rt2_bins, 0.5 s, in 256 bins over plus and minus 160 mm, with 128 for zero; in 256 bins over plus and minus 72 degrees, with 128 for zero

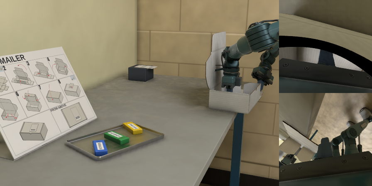R 304 -361 -7, 18 65 -73, -70 -44 -57, 0. L 432 -29 15, 0 0 -100, -18 -98 0, 0. Base. Camera 374 1491 416, 28 -93 -24, -96 -29 0

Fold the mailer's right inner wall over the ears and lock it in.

0 126 149 127 127 128 127 255 128 128 128 128 128 128 254 128 128 128
